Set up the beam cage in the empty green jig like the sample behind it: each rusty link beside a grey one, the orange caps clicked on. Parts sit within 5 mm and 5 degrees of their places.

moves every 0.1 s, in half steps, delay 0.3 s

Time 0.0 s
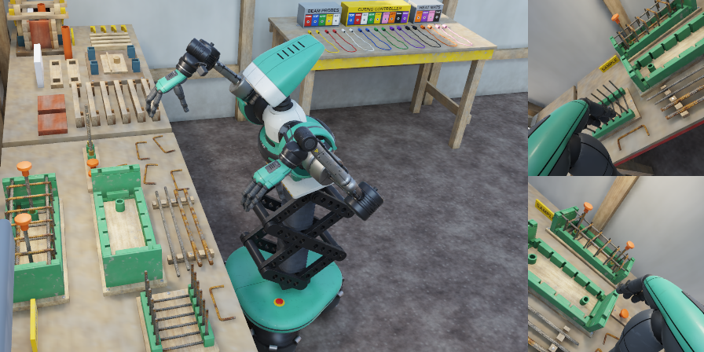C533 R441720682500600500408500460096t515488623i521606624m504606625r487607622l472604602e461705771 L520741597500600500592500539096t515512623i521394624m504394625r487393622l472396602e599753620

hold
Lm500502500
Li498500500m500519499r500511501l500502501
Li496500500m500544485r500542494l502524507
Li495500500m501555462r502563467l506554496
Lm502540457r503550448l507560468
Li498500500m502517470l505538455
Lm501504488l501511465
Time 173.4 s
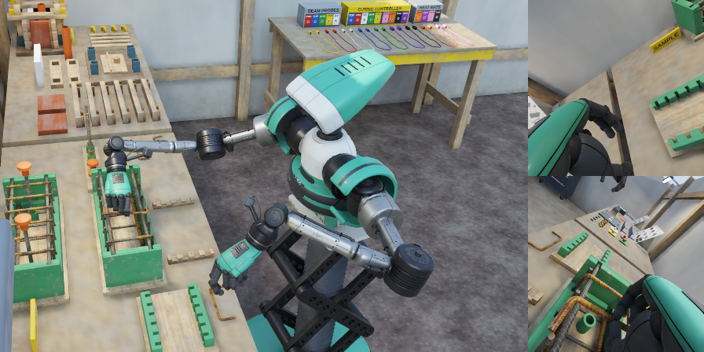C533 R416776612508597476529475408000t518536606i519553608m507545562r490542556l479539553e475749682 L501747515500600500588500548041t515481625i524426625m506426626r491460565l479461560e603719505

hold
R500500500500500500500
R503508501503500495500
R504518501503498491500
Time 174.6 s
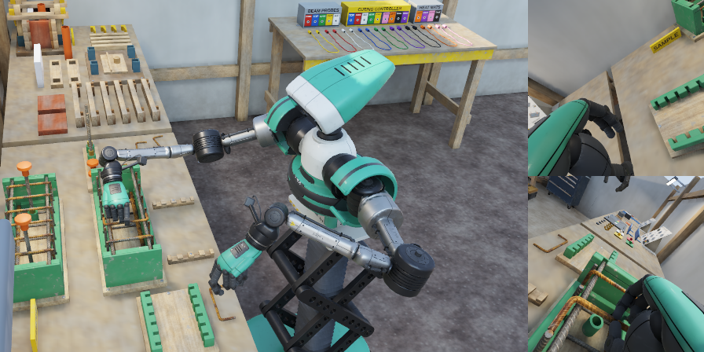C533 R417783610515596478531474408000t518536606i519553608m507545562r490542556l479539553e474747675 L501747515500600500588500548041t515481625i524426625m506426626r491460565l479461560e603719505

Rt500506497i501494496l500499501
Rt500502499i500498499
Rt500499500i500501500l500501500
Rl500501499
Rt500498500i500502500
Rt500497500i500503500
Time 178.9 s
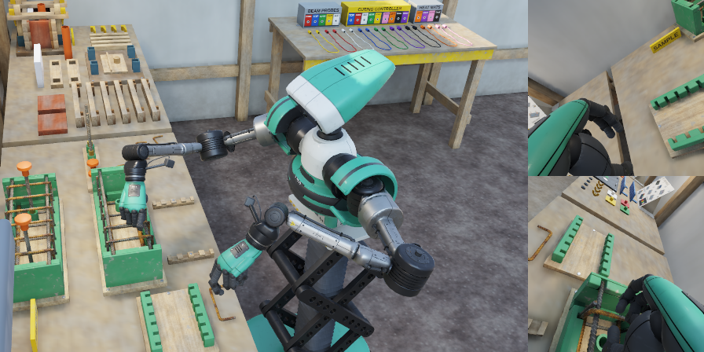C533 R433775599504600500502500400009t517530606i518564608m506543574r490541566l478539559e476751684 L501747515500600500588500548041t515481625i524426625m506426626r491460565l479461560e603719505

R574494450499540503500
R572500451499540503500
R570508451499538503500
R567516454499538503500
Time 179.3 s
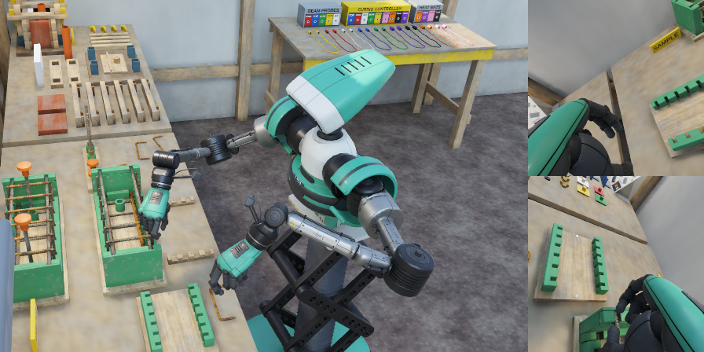C533 R448774589502600497473498404009t517530606i518564608m506543574r490541566l478539559e480757687 L501747515500600500588500548041t515481625i524426625m506426626r491460565l479461560e603719505

R564524458497540503500
R562532458497540503500
R561542461499540503500
R555550463499540503500
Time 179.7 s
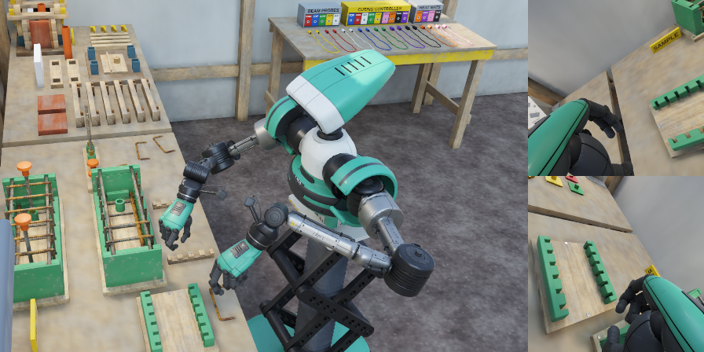C533 R463776579499600496448496415009t517530606i518564608m506543574r490541566l478539559e482761681 L501747515500600500588500548041t515481625i524426625m506426626r491460565l479461560e603719505

R553556463499540504500
R553558463499538504500
R554560465499538504500
R549556469499536503500
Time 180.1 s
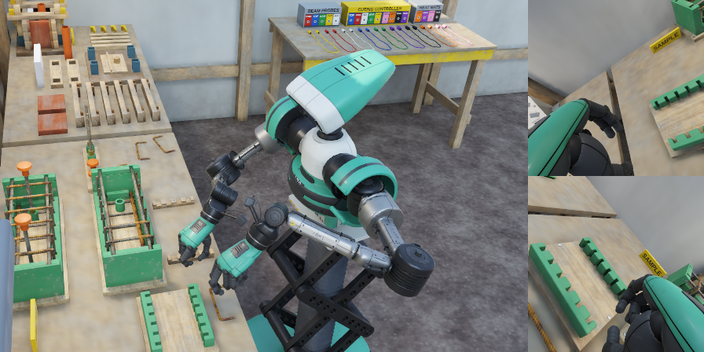C533 R475785571496600495425493434009t517530606i518564608m506543574r490541566l478539559e488768671 L501747515500600500588500548041t515481625i524426625m506426626r491460565l479461560e603719505

R542548473499532503500e533516455
R532534481499522503500
R519522487499514503500
R510512492501508502500
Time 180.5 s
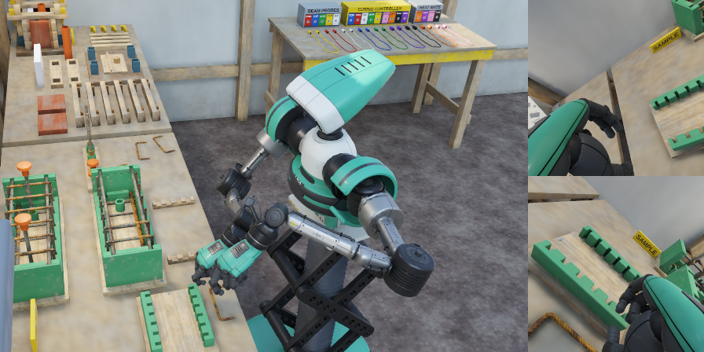C533 R487798563492600496409491459009t517530606i518564608m506543574r490541566l478539559e498775657 L501747515500600500588500548041t515481625i524426625m506426626r491460565l479461560e603719505

hold
R500500500500500500500
hold
hold
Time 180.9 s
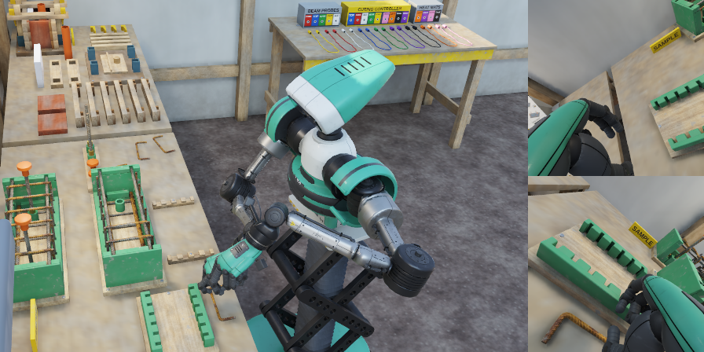C533 R490802561490599497407490465009t517530606i518564608m506543574r490541566l478539559e501776654 L501747515500600500588500548041t515481625i524426625m506426626r491460565l479461560e603719505

R499514504500502500500
R498532507
R499548509500504500500
R499552509497504499500
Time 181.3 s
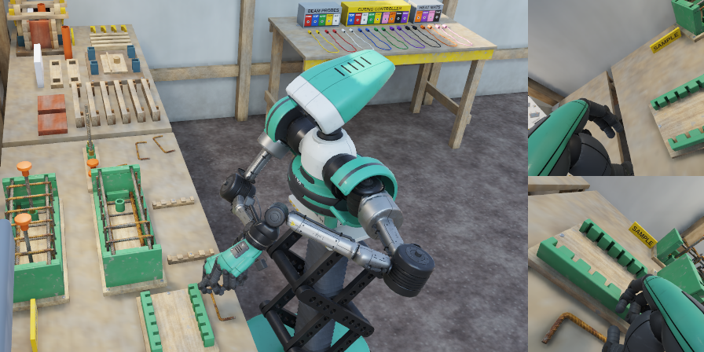C533 R489802561490599497407490465009t517530606i518564608m506543574r490541566l478539559e501776654 L501747515500600500588500548041t515481625i524426625m506426626r491460565l479461560e603719505

R500546506
R496544508502502499500i499503501
R489540504i499504502
R486536503i499504501
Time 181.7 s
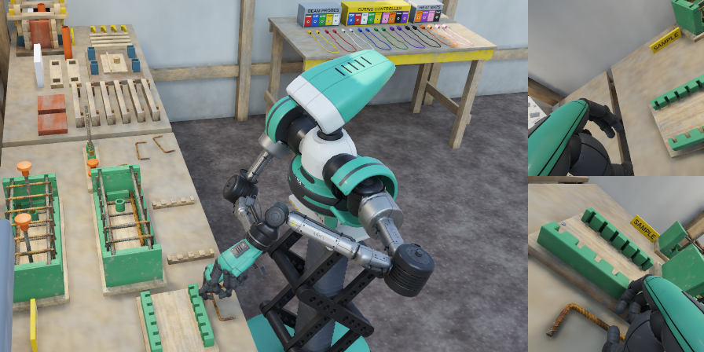C533 R490810563490599495406489467008t517530606i518561606m506543574r490541566l478539559e503778657 L501747515500600500588500548041t515481625i524426625m506426626r491460565l479461560e603719505

Ri499504501
hold
R483506499i499506501
Ri499507501
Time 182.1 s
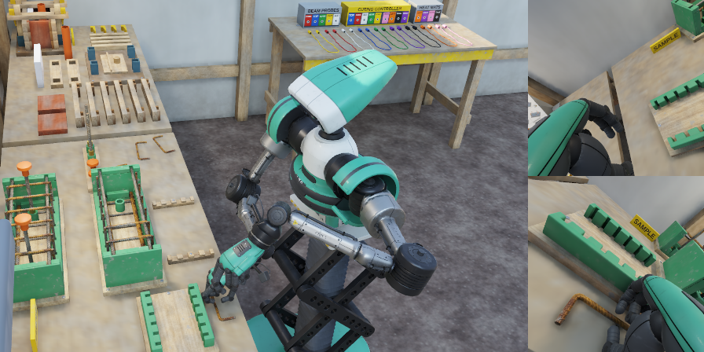C533 R491815564487599495406486468008t517530606i518562608m506543574r490541566l478539559e505780658 L502747516500600500588500548041t515481625i524426625m506426626r491460565l479461560e603719505

Rt500502500i500500501
R481504500t500505500i500496500
R483502499i501495500
Rt500504500
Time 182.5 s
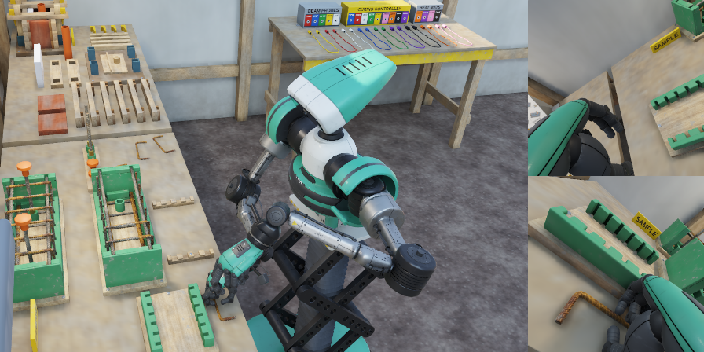C533 R491816564488599495406487468007t518530606i518561608m506543574r490541566l478539559e505780659 L502746515500600500588500548041t515481625i524426625m506426626r491460565l479461560e603719505

Rt500503500i500503501
R492500501501502496500
Rt500500499i500498500
Rt501502498i501495498m500500497r500500497l501500498
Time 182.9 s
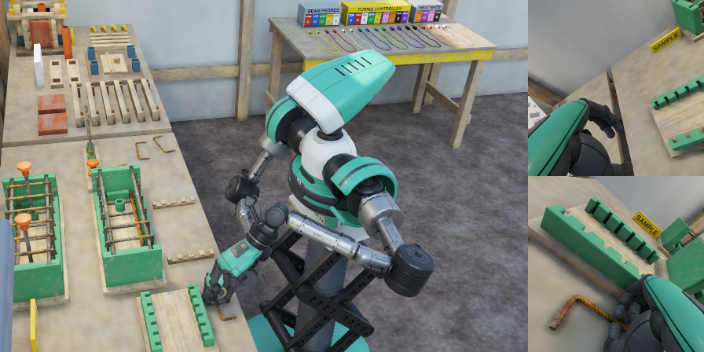C533 R490816564489599496406488468000t518535607i519554607m506543574r490541566l478539559e505780658 L501747515500600500588500548041t515481625i524426625m506426626r491460565l479461560e603719505

Rt501505496i501493496
Rm500500497r500500497l501501497
Rt500509495i501493496m500500497r500500497
Rt500509496m500500497l501500498
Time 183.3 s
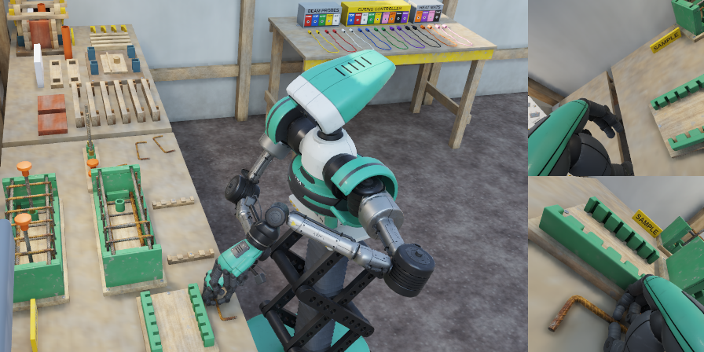C533 R490816564489599496406489468000t518534607i519552607m506543572r490541564l479539558e505780658 L501747515500600500588500548041t515481625i524426625m506426626r491460565l479461560e603719505

Rm500500497r500500497l500500498
Rm500500497l501498499
Ri501496497
hold
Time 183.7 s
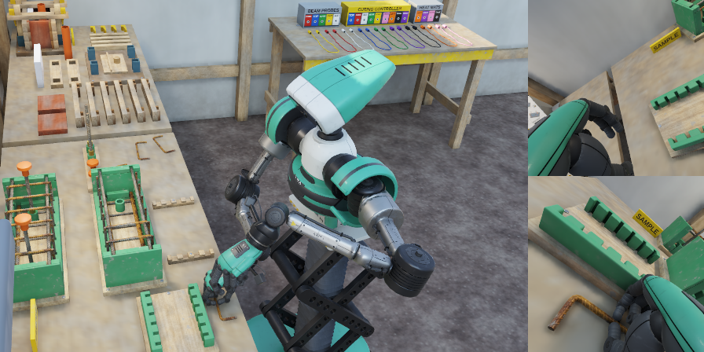C533 R490816563490599496406489468000t518534607i519552607m506543568r490541561l479540555e505780658 L501747515500600500588500548041t515481625i524426625m506426626r491460565l479461560e603719505

Rl501499501
hold
hold
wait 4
R496488499
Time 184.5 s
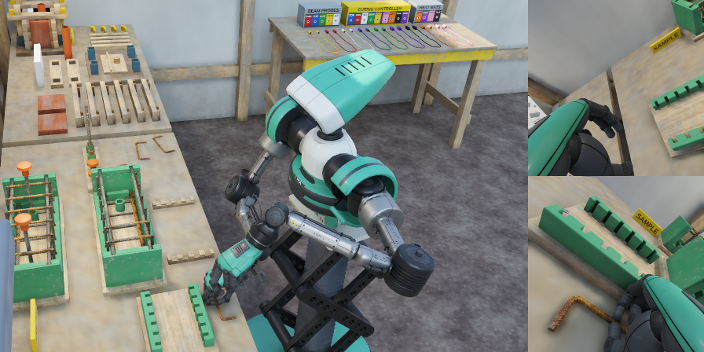C533 R490816564490599496406489468000t518534607i519552607m506543566r491540560l480537555e505780658 L501747515500600500588500548041t515481625i524426625m506426626r491460565l479461560e603719505

R494474500
R493454498500492500500
R490438501498482501500
R477420512496472501500
R468410525497466499500l500500501e450474546
R460406532496462501500e444468554
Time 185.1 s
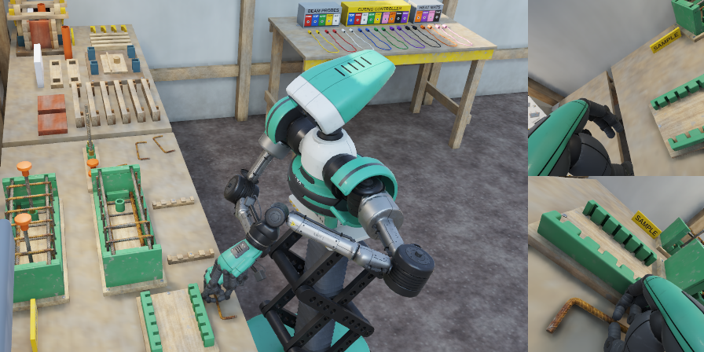C533 R490812564490599496406489466000t518534607i519552608m506543566r491540560l480537555e504779658 L501747515500600500588500548041t515481625i524426625m506426626r491460565l479461560e603719505

R457406535496462501500i501496497e450464559
R454410539496462501500e455464560
R452414539496462501500e459460560
R447428543496462501500
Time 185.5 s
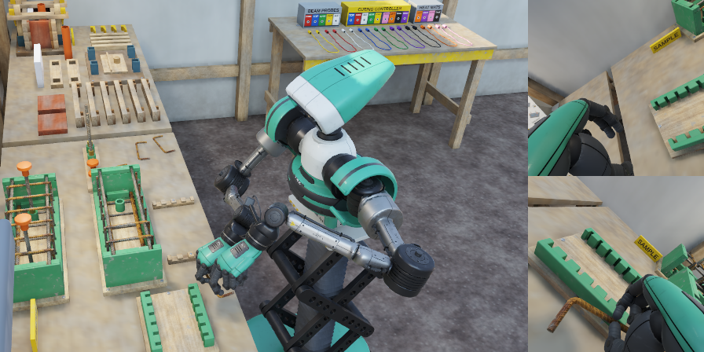C533 R483794568491599491417488446000t517535607i519553608m506543566r491541560l480537556e494774667 L501747515500600500588500548041t515481625i524426625m506426626r491460565l479461560e603719505

R442440547496464501500
R434462556496464499500
R429478560496462499500
R422494564496462501500
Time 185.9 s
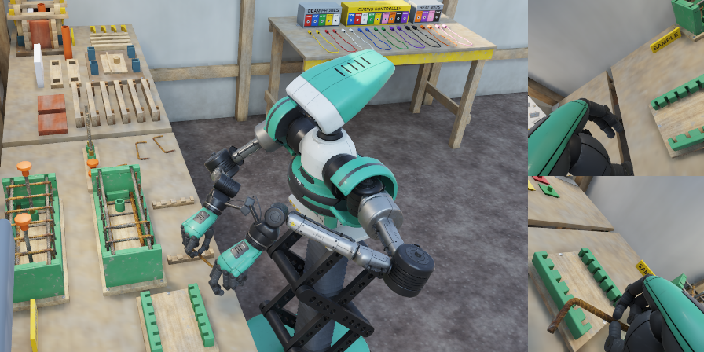C533 R473777576493599486435485425000t518536607i519554607m506543566r491541560l480537556e485766680 L501747515500600500588500548041t515481625i524426625m506426626r491460565l479461560e603719505

R417502568496462501500
R416506570496462501500
R418506570494464502500
R418506570494464502500
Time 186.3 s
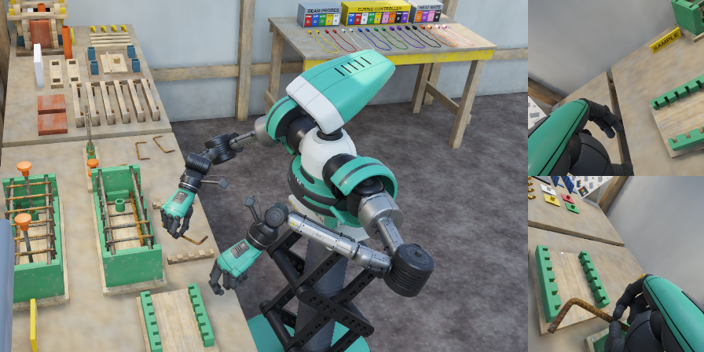C533 R459772587496598482458482411000t518536607i519554607m506543566r491541560l480537556e483759696 L501747515500600500588500548041t515481625i524426625m506426626r491460565l479461560e603719505

R418508570496462501500
R417508568498462501500
R419508567496462501500
R421508567497462503500
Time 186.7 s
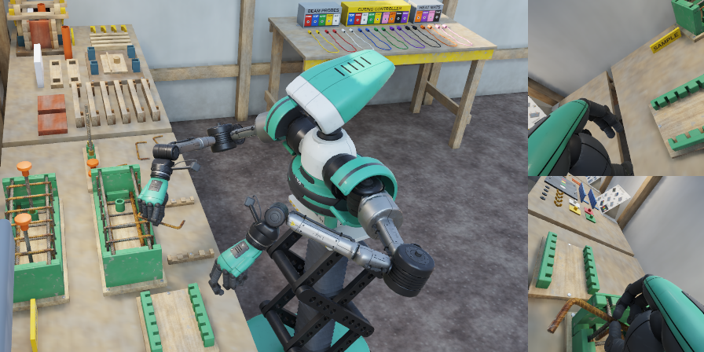C533 R438773604501598478486478403000t518536607i519554607m506543566r491541560l480537556e483754705 L501747515500600500588500548041t515481625i524426625m506426626r491460565l479461560e603719505

R424506563497464503500
R436506553499470503500
R449506542498476501500
R462504532501482502500
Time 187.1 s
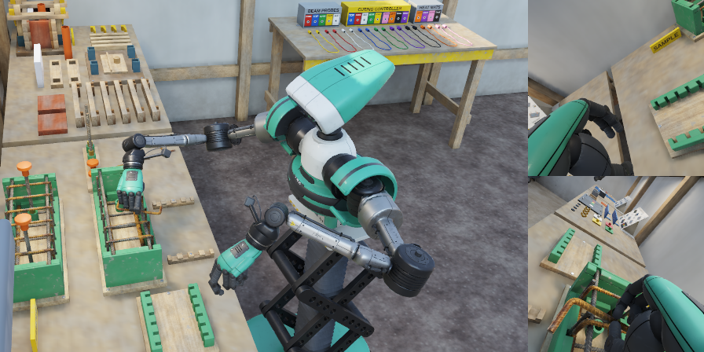C533 R421775617506597476513475404000t518536607i519554607m506543566r491541560l480537556e478750696 L501747515500600500588500548041t515481625i524426625m506426626r491460565l479461560e603719505

R475502521501488502500
R487500513
hold
hold
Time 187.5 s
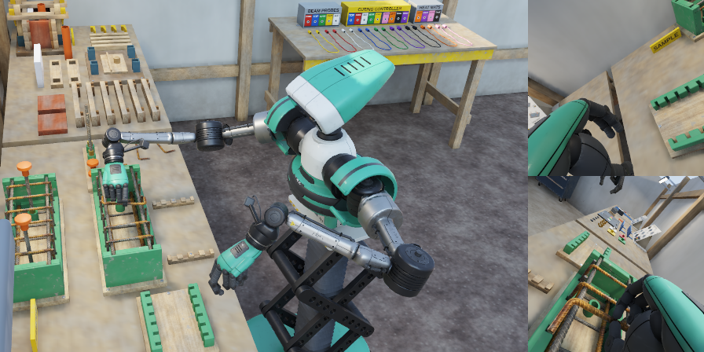C533 R412776625510596475528474408000t518536607i519554607m506543566r491541560l480537556e474744688 L501747515500600500588500548041t515481625i524426625m506426626r491460565l479461560e603719505

hold
R502508499503498495500
R504516499505498490500
R504520499504498488500
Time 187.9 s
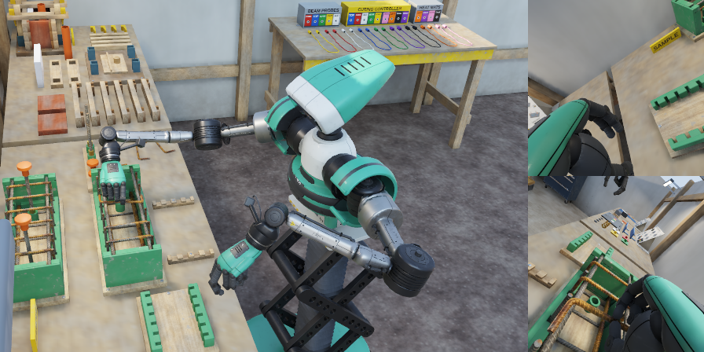C533 R410776626510597476530474408000t518536607i519554607m506543566r491541560l480537556e473742686 L501747515500600500588500548041t515481625i524426625m506426626r491460565l479461560e603719505

R504520499503498489500
R504520499504498492500
R504518499503500497500
R503516501501500497500
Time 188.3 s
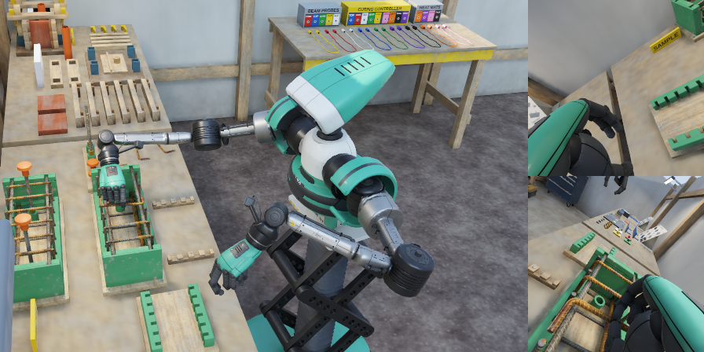C533 R411779626517596478529474408000t517536607i519554607m506543566r491541560l480537556e471739680 L501747515500600500588500548041t515481625i524426625m506426626r491460565l479461560e603719505

R501514502
hold
hold
hold
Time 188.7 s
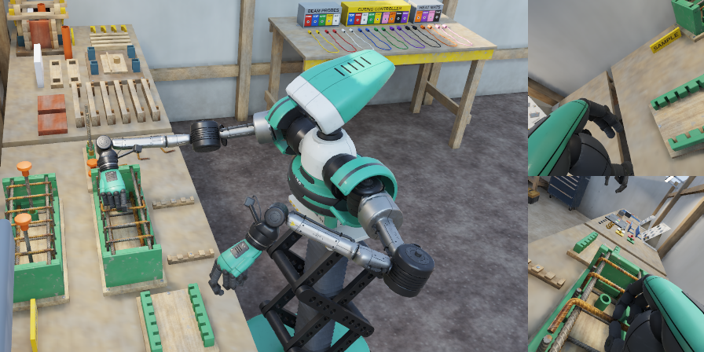C533 R412783626520596480529475408000t517536607i519554607m506543566r491541560l480537556e471739677 L501747515500600500588500548041t515481625i524426625m506426626r491460565l479461560e603719505

R500502500t500504498i500497498
Rt499500500i500499500
Rt500499500i500501500
Rt500498500i500502500
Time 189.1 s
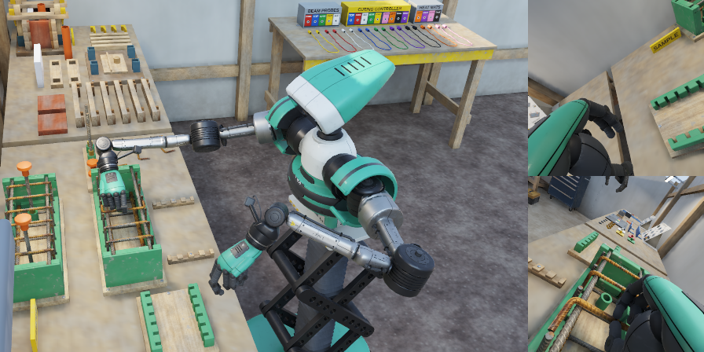C533 R411783626520596480529474408000t517536606i519554607m506543566r491541560l480537556e471738677 L501747515500600500588500548041t515481625i524426625m506426626r491460565l479461560e603719505

Rt500497500i500503500
Rt500497500i500503500
Ri499504500m500500502r500500501l500500501
Rt500499500m500500505r500500503
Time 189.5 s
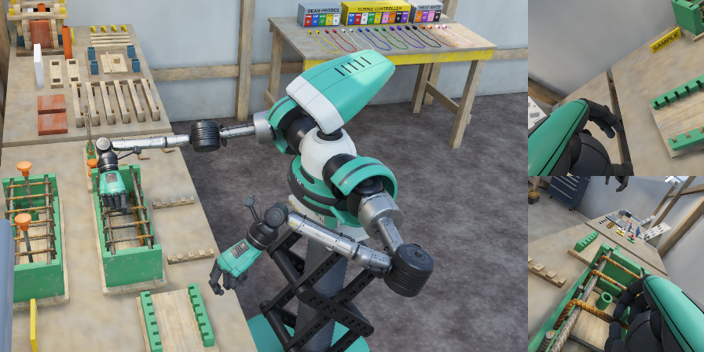C533 R411784626520596480529475408000t517535606i519556607m506543566r491541560l480537556e471738676 L501747515500600500588500548041t515481625i524426625m506426626r491460565l479461560e603719505

Ri499503500m500500506r500500504
Rm500500505r500500504l500501501
Rm500500502
R500498500m500500502r499500502l500501501
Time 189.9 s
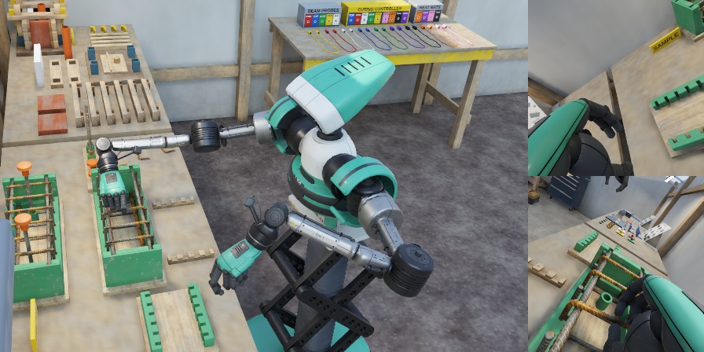C533 R411784626520596480529475408004t517532606i518561608m506543571r491540562l479537557e471738676 L501747515500600500588500548041t515481625i524426625m506426626r491460565l479461560e603719505

R500498500503500501500
R501500497512500504500r500500501l500501501
R503500495519500506500
R504500492526500508500l500500501
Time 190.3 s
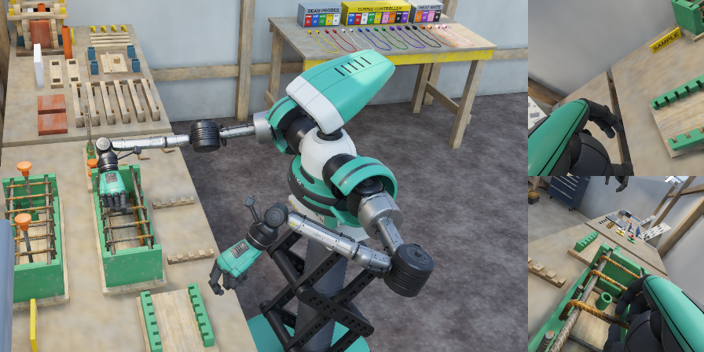C533 R411784626519596480529475408005t517532606i518562608m506543574r490540565l479538558e471738677 L501747515500600500588500548041t515481625i524426625m506426626r491460565l479461560e603719505

R502500493526500508500l500500501
R502500493522500508500t500501500
R502500493515500506500
R504500492
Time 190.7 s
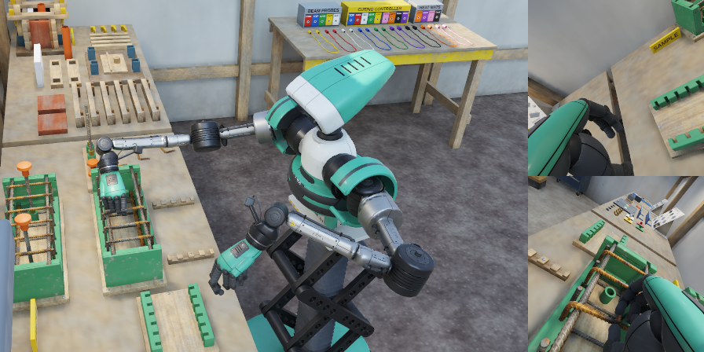C533 R412784626515599495530490405005t517532606i518562608m506543574r490540566l479539559e471740678 L501747515500600500588500548041t515481625i524426625m506426626r491460565l479461560e603719505

R502500493503500501500
R501500496502500499500
R499498503
R497498511
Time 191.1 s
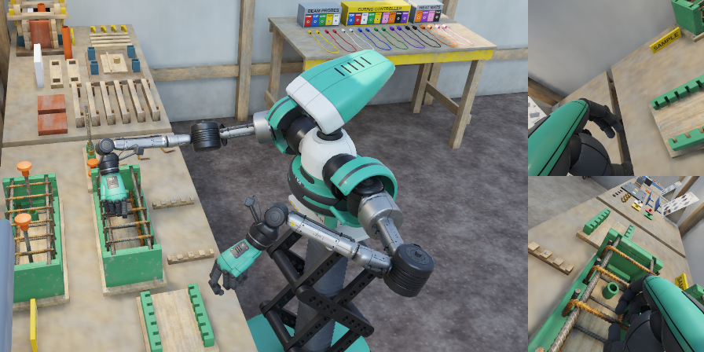C533 R412784625511599503530500405004t517533606i518562608m506543574r490540566l478539559e471739678 L501747515500600500588500548041t515481625i524426625m506426626r491460565l479461560e603719505

R496498514
R499500509
hold
hold
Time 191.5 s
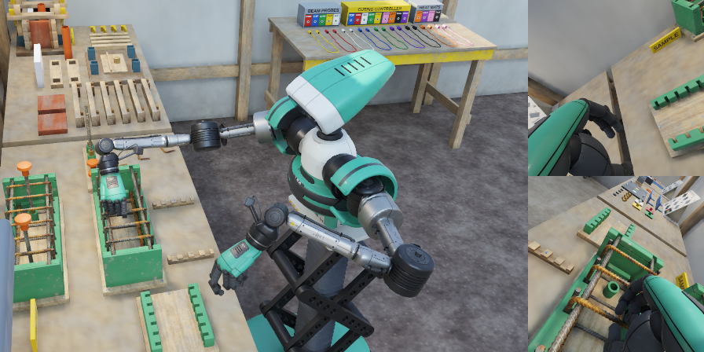C533 R412784626512599504530500405004t517533606i518562608m506543574r490540566l478539559e471739678 L501747515500600500588500548041t515481625i524426625m506426626r491460565l479461560e603719505

hold
R500478500t500496500i499503500
R499454498
R499436498i500502500
R501436497
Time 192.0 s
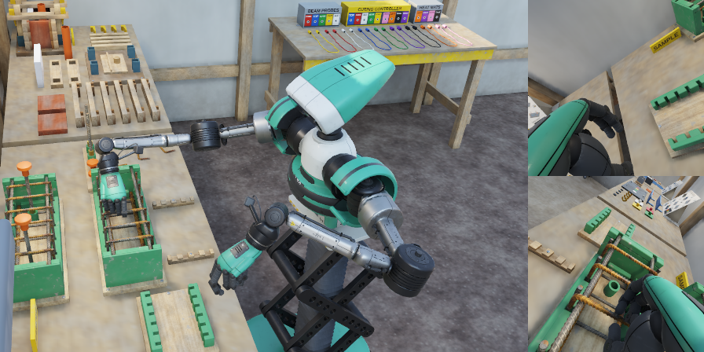C533 R412784626512599504530500405004t517533606i518562608m506543574r490540566l478539559e471739678 L501747515500600500588500548041t515481625i524426625m506426626r491460565l479461560e603719505

R500446500
R500464500
R500482500
hold
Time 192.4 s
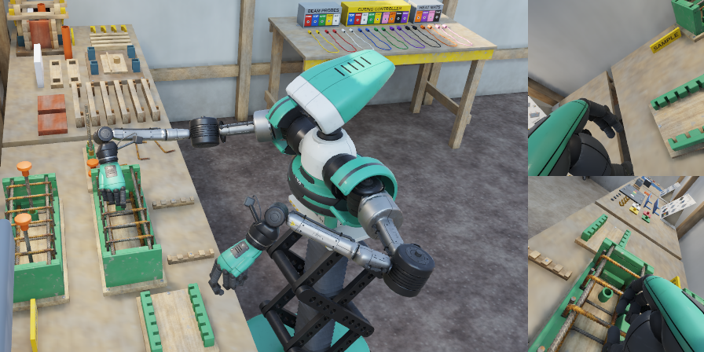C533 R411773626511599504530500405009t517529606i518564608m506543574r490540566l478539559e470735678 L501747515500600500588500548041t515481625i524426625m506426626r491460565l479461560e603719505

hold
hold
B500497500
B500490500
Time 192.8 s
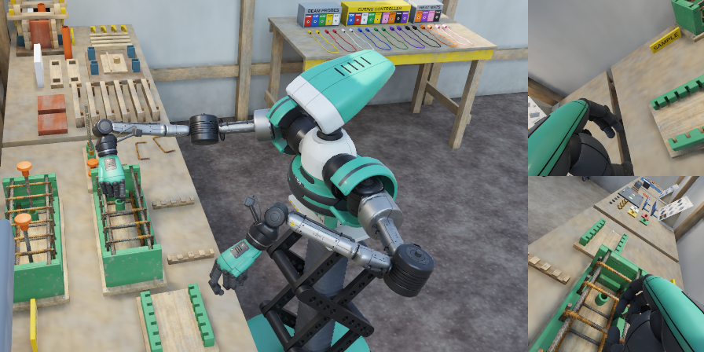C533 R411768626512599504530500405009t517529606i518564608m506543574r490540566l478539559e470733678 L501747515500600500588500548041t515481625i524426625m506426626r491460565l479461560e603719505

B501479500
B501468500
B502458500
B502449500
B502443500
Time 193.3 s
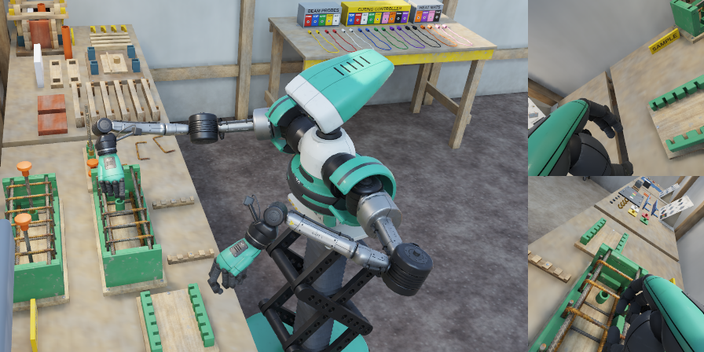C533 R410768628511599505530501405009t517529606i518564608m506543574r490540566l478539559e468733682 L500747518500600500588500548041t515481625i524426625m506426626r491460565l479461560e601719509

B502440500
B502438500
B502438501
B502440501
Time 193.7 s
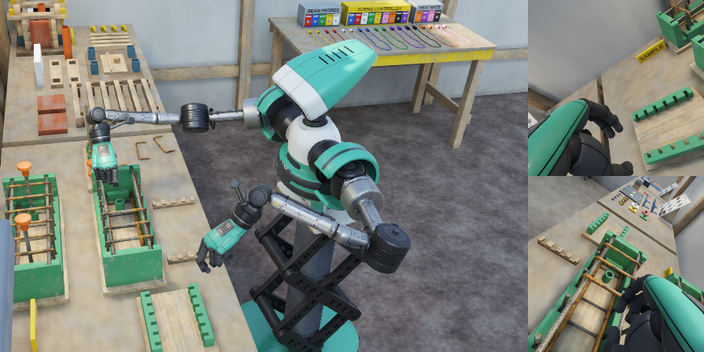C533 R399768651512599504530501405009t517529606i518564608m506543574r490540566l478539559e456733706 L488747540500600500588500548041t515481625i524426625m506426626r491460565l479461560e589719533

B502445500
R501498497 B502452500
B502461500
B501470500
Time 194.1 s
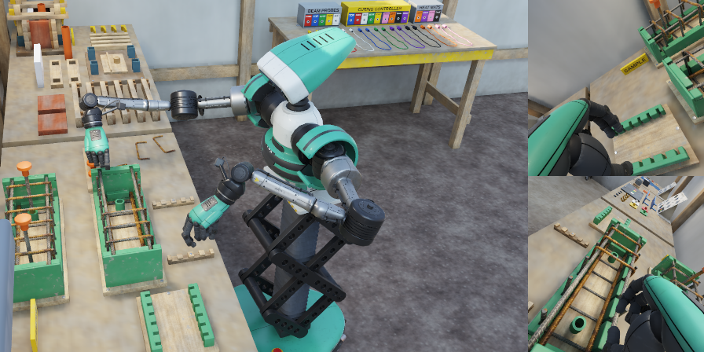C533 R389768671512599504530500405009t517529606i518564608m506543574r490540566l478539559e447733723 L478747560500600500588500548041t515481625i524426625m506426626r491460565l479461560e580719550

B500481500
hold
hold
hold
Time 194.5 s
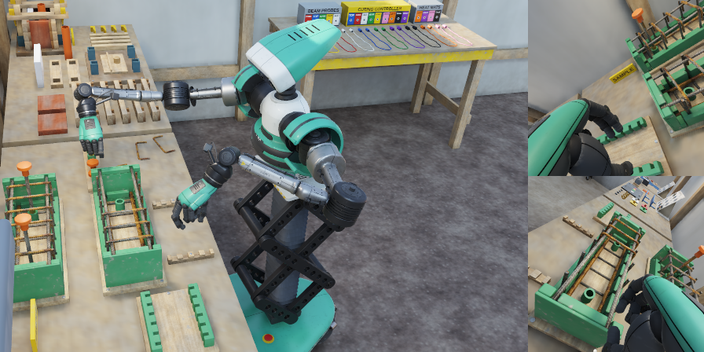C533 R380768688512599504530500405009t517529606i518564608m506543574r490540566l478539559e438733740 L469747577500600499588500548041t515481625i524426625m506426626r491460565l479461560e572719567

hold
hold
hold
hold
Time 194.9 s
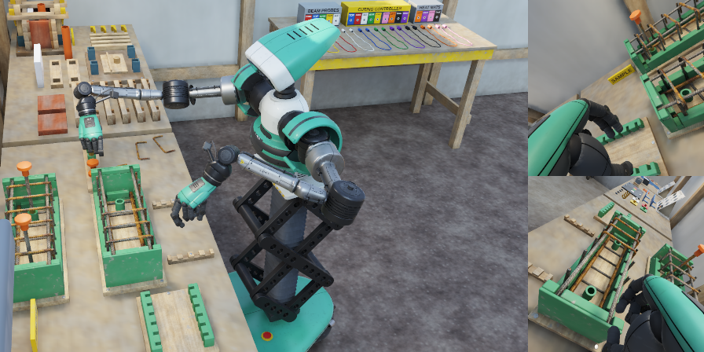C533 R380768688512599504530501405009t517529606i518564608m506543574r490540566l478539559e439733740 L470747577500600500588500548041t515481625i524426625m506426626r491460565l479461560e572719567

hold
hold
R508504523500508500500
R517510549499518503500
